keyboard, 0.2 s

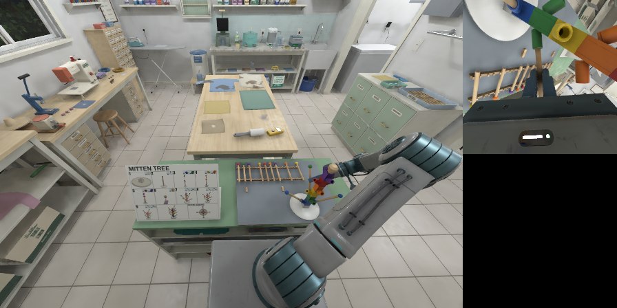R 400 646 442, -78 62 3, -54 -66 -52, 9. Base. Camera 1604, 0 72 69, 100 0 0

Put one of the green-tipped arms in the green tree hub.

> a1 f3 s4 x9
